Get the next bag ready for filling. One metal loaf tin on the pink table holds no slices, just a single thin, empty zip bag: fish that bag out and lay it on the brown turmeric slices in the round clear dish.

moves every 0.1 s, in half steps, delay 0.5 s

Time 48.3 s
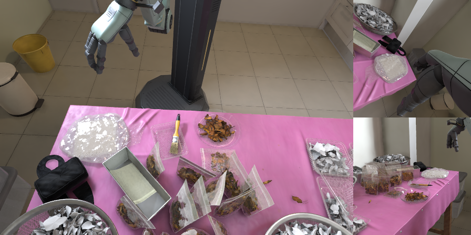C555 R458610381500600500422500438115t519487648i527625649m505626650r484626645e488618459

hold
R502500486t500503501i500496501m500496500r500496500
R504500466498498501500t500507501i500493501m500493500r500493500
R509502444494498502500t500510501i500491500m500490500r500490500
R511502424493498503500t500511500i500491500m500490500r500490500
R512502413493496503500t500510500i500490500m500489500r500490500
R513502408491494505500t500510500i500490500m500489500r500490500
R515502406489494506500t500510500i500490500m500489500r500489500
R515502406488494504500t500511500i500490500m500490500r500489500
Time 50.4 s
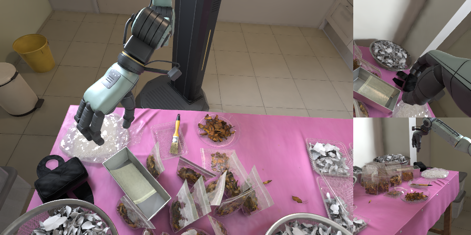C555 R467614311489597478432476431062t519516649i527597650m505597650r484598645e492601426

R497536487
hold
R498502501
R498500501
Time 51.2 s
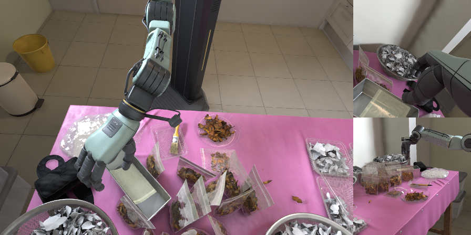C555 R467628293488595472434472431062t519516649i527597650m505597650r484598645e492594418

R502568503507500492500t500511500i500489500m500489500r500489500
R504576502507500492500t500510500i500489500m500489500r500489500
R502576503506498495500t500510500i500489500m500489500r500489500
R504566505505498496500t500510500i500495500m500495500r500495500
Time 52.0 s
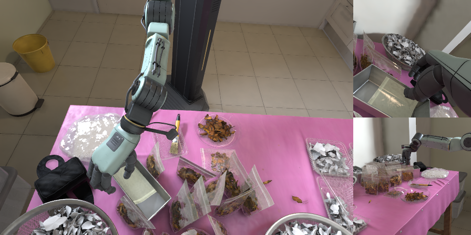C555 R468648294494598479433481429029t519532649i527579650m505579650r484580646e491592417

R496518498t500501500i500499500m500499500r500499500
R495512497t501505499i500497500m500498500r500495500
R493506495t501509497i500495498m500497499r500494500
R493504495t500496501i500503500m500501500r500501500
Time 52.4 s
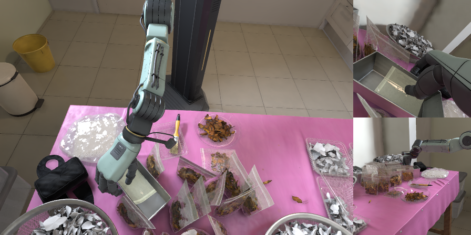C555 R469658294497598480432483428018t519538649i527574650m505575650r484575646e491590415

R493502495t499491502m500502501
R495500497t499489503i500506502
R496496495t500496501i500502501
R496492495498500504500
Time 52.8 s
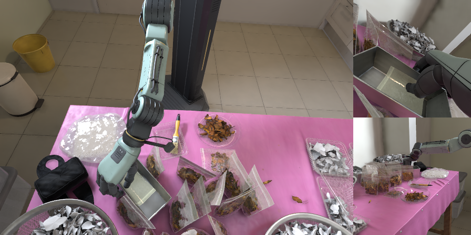C555 R468661294497598480432483428005t520546647i527568648m505572649r484571646e490588413

R498486497495500507500t500501500i500499500
R500480500489502509500
R498474501484502512500
R500470503485502517500
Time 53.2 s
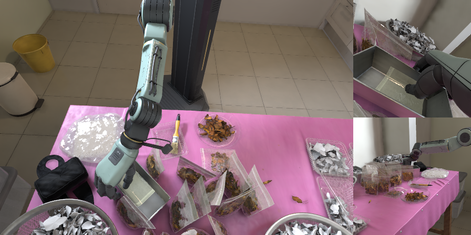C555 R467661293497598480432483428018t519537649i527575650m505574650r484574646e490586411

R501470502487502518500
R502474499487502518500
R502478499487502518500
R503480500488502517500
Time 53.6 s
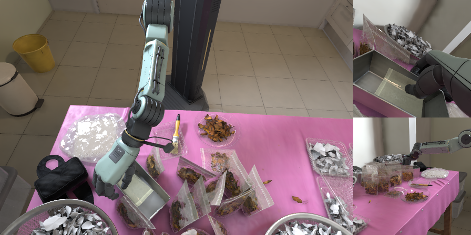C555 R466657292489596473433473431017t519538649i527574650m505574650r484574646e491591415

R501484502490502516500
R500490500492500512500
R500496500
hold
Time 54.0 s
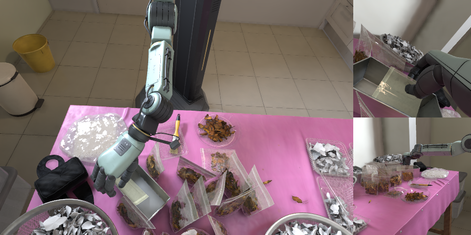C555 R465651292476590464437457435017t519538649i527574650m505574650r484574646e494595419

hold
Ri500492500m500490498
Ri500487497m500487495
Ri500486495m501487494
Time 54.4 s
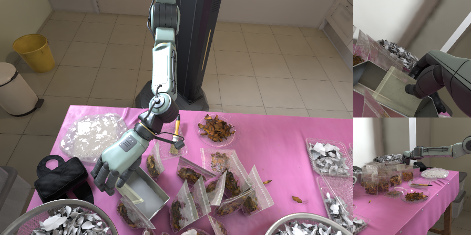C555 R465648291468585459441448438017t519538649i527574650m505574650r484574646e496596421

hold
Ri500496498
hold
hold
hold
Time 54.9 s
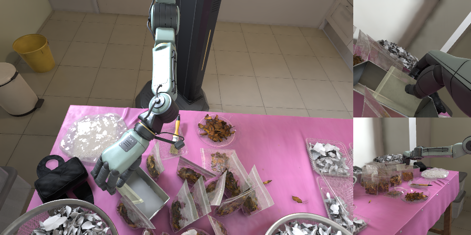C555 R465648291468585459441448438006t519538649i527564648m505563646r484574646e496596421

hold
R507488509
R515476516
R522460521
R523446522
R519432518
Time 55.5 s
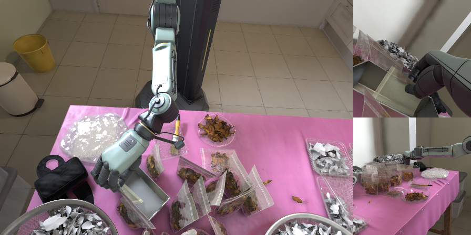C555 R465648291468586459441448438001t519538649i527558645m506558644r484574646e496596421

R510422510
R508418507
R508420507
R505430506
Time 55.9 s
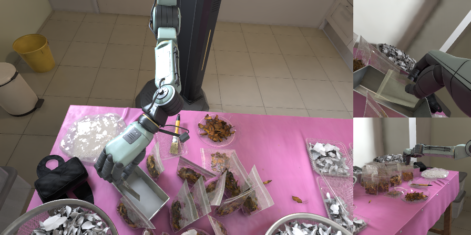C555 R470639296469585459441448438001t519538649i527558645m506558643r484574646e497601427

R504444505
R502470503
R500492500
hold
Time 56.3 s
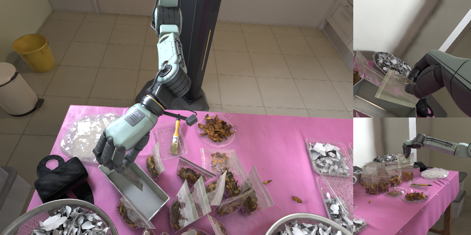C555 R472622298469586459441448438001t519538649i527557645m506558643r484574646e498602428

R500500500
hold
hold
hold
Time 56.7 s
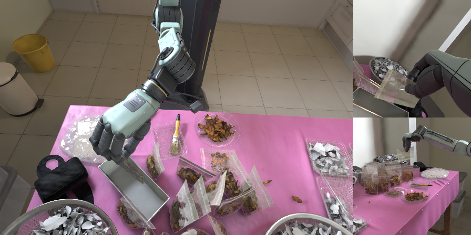C555 R473614298469586459441449438001t519538649i527557645m506558643r484574646e498602427

R501498502
R517492509500496500500
R537484521498492501500
R556480532498486501500
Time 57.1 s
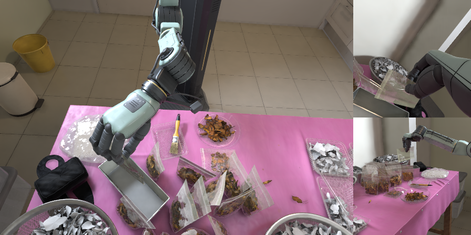C555 R473614298469586459441448438001t519538649i527557645m506558643r484574646e499602427

R570476539497482502500
R576478544497478502500
R580480546497474502500
R582484545497472502500
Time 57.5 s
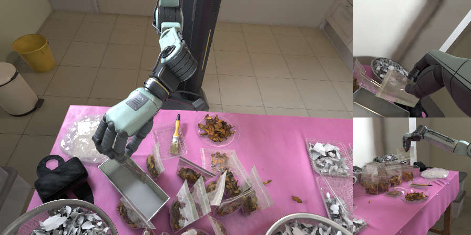C555 R477612300469585457443448437001t519538649i527557645m506558643r484574646e500603429

R583488546497472502500
R583492546497470502500
R583494546497468502500
R583498546497468502500
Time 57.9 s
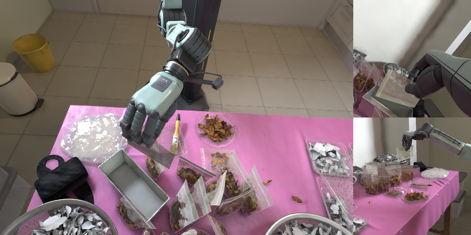C555 R494607309475583451455445429001t519538649i527557645m506558643r484574646e503610439

R583502546496470501500
R582508545496470501500
R582514545497470502500
R581526543497470502500
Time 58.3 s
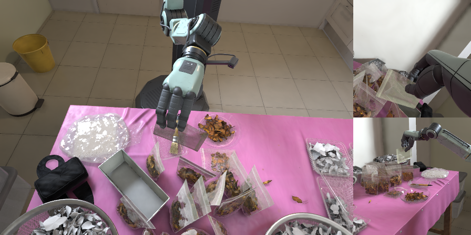C555 R513605319485582444474442423001t519538649i527557645m506558643r484574646e504615450

R575538542497472500500
R566554537497474500500
R555568530498476501500
R540584524498482501500
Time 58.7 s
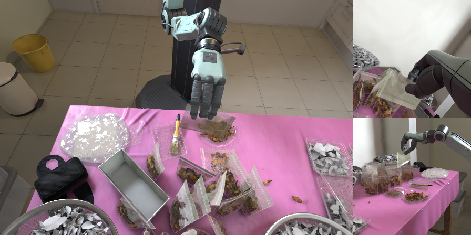C555 R532606329497580440493440421001t519538649i527557645m506558643r484574646e504618460

R527590517498488501500
R514582512
R506570508
R502558506
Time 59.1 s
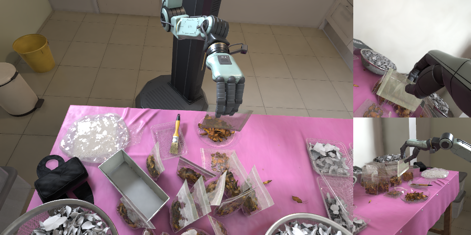C555 R547618337507578438509438422001t519538649i527557645m506558643r484574646e502621470

R501548507
R497534512
R495522519
R494516525
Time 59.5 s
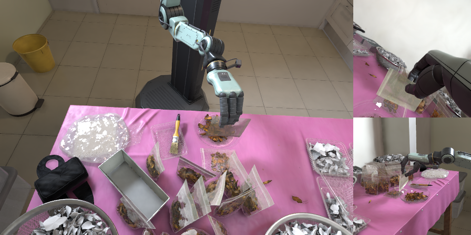C555 R551635340510578438514437423001t519538649i527557645m506558643r484574646e500622475

R494514531
R495516535
R493520536
R493520533
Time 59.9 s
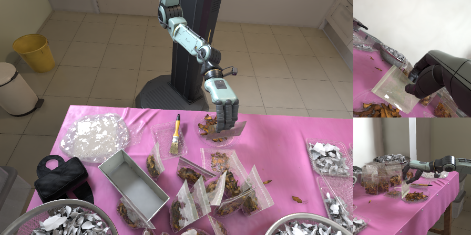C555 R551644343510578438514437423001t519538649i527557645m506558643r484574646e499622478

R494520528
R497514515
hold
hold
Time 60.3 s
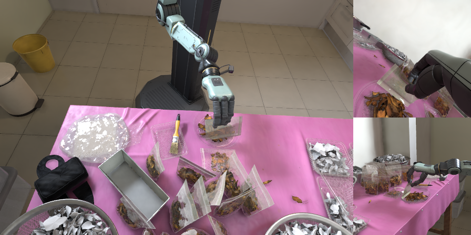C555 R549647350510578438514437423001t519538649i527557645m506558643r484574646e496623485

hold
R500502503i500517505m499516507
R499506506t500497500i500520505m499519506r500504500
R499510508t500496500i500517503m499517504r500505500
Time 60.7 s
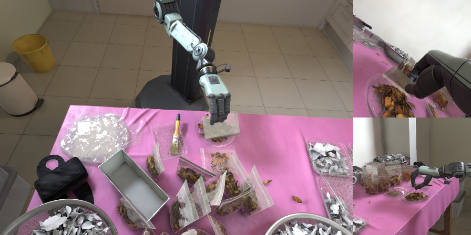C555 R549650354510578438514437423001t519538649i527557645m506558643r484574646e494623488

R499512511t500496500
R497514515
R495514519
R494510525
R495504529
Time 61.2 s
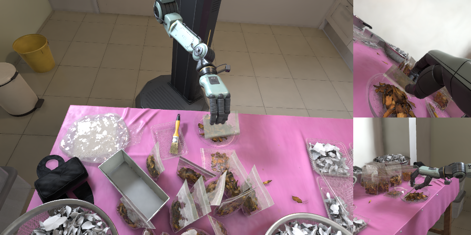C555 R549651355510578438514437423019t519537649i527574650m505574649r484576646e494623489

R494498538
R491488543
R490472542
R493454533
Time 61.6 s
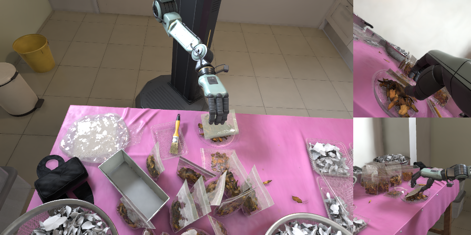C555 R548654359510578438514437423026t519534649i527578650m505579650r484579646e492623493

R498436522
R498424514
R499424506
R498436501
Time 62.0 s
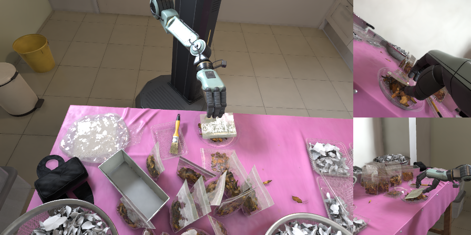C555 R546652368510578438514437423026t519534649i527578650m505579650r484579646e487623500

R499462498
hold
hold
hold
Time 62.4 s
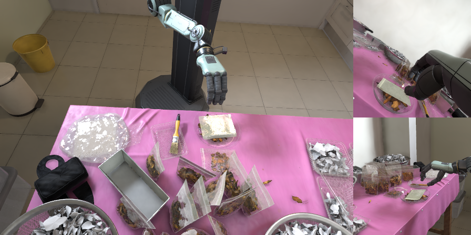C555 R546638372510578438514437423026t519534649i527578650m505579650r484579646e486622502

hold
hold
hold
hold
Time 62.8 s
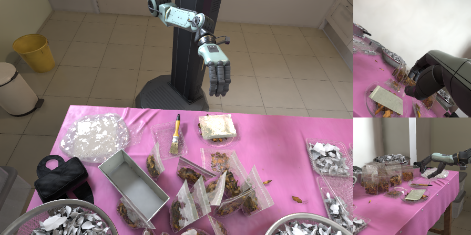C555 R545631372510578438514438423026t519534649i527578650m505579650r484579646e486622501

hold
hold
hold
hold
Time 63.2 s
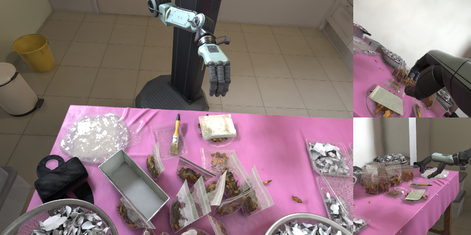C555 R545631372510578438514437423026t519534649i527578650m505579650r484579646e486622501

hold
hold
hold
hold
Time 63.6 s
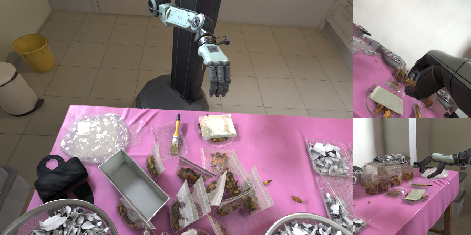C555 R545631372510578438514437423026t519534649i527578650m505579650r484579646e486622501

done
